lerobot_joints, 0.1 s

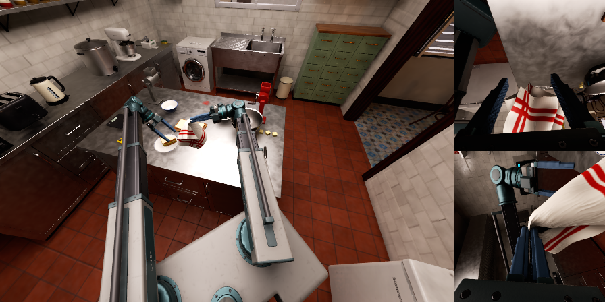R joints 25 74 76 81 -94 -166, 634 -185 395, 35 92 -16, -29 -6 -95, 2. L joints -9 202 203 33 -110 -118, 747 -62 247, -42 -45 -79, 73 -68 0, 70. Torso joints 846. Camera 29 -38 890, 54 -31 -78, -49 -87 0
{"right_j1.pos": 25.1, "right_j2.pos": 74.2, "right_j3.pos": 76.2, "right_j4.pos": 80.6, "right_j5.pos": -94.1, "right_j6.pos": -166.2, "right_grip.pos": 3, "left_j1.pos": -8.9, "left_j2.pos": 202.3, "left_j3.pos": 203.0, "left_j4.pos": 33.0, "left_j5.pos": -110.2, "left_j6.pos": -118.2, "left_grip.pos": 88, "t1.pos": 845.7}

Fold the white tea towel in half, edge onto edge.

{"right_j1.pos": 25.1, "right_j2.pos": 74.2, "right_j3.pos": 76.2, "right_j4.pos": 80.0, "right_j5.pos": -95.7, "right_j6.pos": -166.3, "right_grip.pos": 5, "left_j1.pos": -9.9, "left_j2.pos": 203.6, "left_j3.pos": 204.3, "left_j4.pos": 31.5, "left_j5.pos": -110.1, "left_j6.pos": -120.1, "left_grip.pos": 70, "t1.pos": 845.7}
